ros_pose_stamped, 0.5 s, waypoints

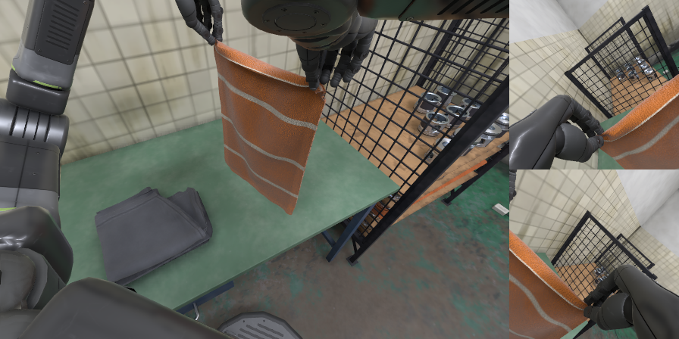R 408 52 1318, 33 -6 -94, 93 -16 34, 0, tips 16 39 125, 22 53 126, 5 51 124, -12 47 121, -28 49 109. L 510 282 1318, 29 -16 -94, -82 47 -34, 0, tips 16 -40 124, 22 -54 126, 5 -55 127, -13 -47 122, -28 -49 109. Base. Head 20 49. Camera 65 30 1480, 62 22 -75, 34 -94 0
right_pose: {position: {x: 0.4077, y: 0.0525, z: 1.3176}, orientation: {x: 0.754, y: 0.634, z: 0.111, w: 0.130}}
right_gripper: {position: 0.0000}
right_thumb: {thumb_x: 0.0159, thumb_y: 0.0387, thumb_z: 0.1251}
right_index: {index_x: 0.0217, index_y: 0.0529, index_z: 0.1264}
right_middle: {middle_x: 0.0054, middle_y: 0.0511, middle_z: 0.1241}
right_ring: {ring_x: -0.0123, ring_y: 0.0469, ring_z: 0.1212}
right_little: {little_x: -0.0276, little_y: 0.0490, little_z: 0.1093}
left_pose: {position: {x: 0.5096, y: 0.2822, z: 1.3175}, orientation: {x: -0.494, y: 0.852, z: -0.147, w: 0.087}}
left_gripper: {position: 0.0000}
left_thumb: {thumb_x: 0.0159, thumb_y: -0.0403, thumb_z: 0.1239}
left_index: {index_x: 0.0225, index_y: -0.0538, index_z: 0.1262}
left_middle: {middle_x: 0.0049, middle_y: -0.0552, middle_z: 0.1270}
left_ring: {ring_x: -0.0126, ring_y: -0.0469, ring_z: 0.1219}
left_little: {little_x: -0.0280, little_y: -0.0494, little_z: 0.1095}
base: {forward: 0.0000, left: 0.0000, turn_left: 0.000}
head: {pan: 0.350, tilt: 0.851}

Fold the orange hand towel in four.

right_pose: {position: {x: 0.4427, y: 0.0368, z: 1.3142}, orientation: {x: 0.752, y: 0.633, z: 0.118, w: 0.141}}
right_gripper: {position: 0.0005}
right_thumb: {thumb_x: 0.0204, thumb_y: 0.0790, thumb_z: 0.1025}
right_index: {index_x: 0.0183, index_y: 0.0268, index_z: 0.1141}
right_middle: {middle_x: 0.0052, middle_y: 0.0427, middle_z: 0.1195}
right_little: {little_x: -0.0270, little_y: 0.0485, little_z: 0.1092}
left_pose: {position: {x: 0.5439, y: 0.2675, z: 1.3138}, orientation: {x: -0.493, y: 0.851, z: -0.158, w: 0.091}}
left_thumb: {thumb_x: 0.0201, thumb_y: -0.0770, thumb_z: 0.1030}
left_index: {index_x: 0.0186, index_y: -0.0306, index_z: 0.1148}
left_middle: {middle_x: 0.0050, middle_y: -0.0412, middle_z: 0.1196}
left_ring: {ring_x: -0.0126, ring_y: -0.0474, ring_z: 0.1218}
left_little: {little_x: -0.0279, little_y: -0.0494, little_z: 0.1095}
base: {forward: 0.0000, left: 0.0001, turn_left: 0.000}
head: {pan: 0.347, tilt: 0.848}
